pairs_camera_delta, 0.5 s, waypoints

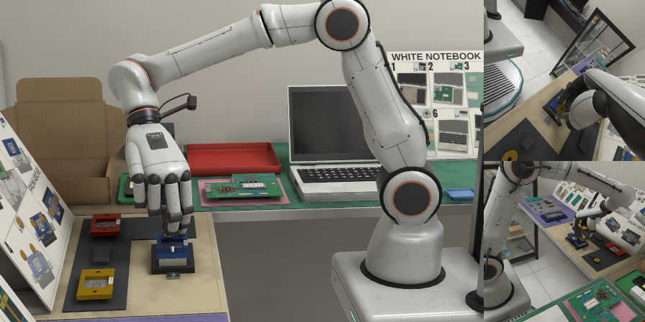R -135 121 1539, 0 95 31, 40 29 -87, 17, tips 21 46 176, 34 84 178, 9 83 177, -14 57 89, -30 56 80. Base. Camera 648, 1 -95 -31

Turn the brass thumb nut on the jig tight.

position x=+2 y=+0 z=+0 rotation rx=-0.5 ry=+53.0 rz=+17.3 grip=-15 thumb thumb_x=+1 thumb_y=+12 thumb_z=-3 index index_x=-1 index_y=-7 index_z=-2 middle middle_x=+0 middle_y=-3 middle_z=-1 ring ring_x=+0 ring_y=+1 ring_z=-8 little little_x=+0 little_y=+2 little_z=-6 | base forward=+0 left=+0 turn_left=+0.0
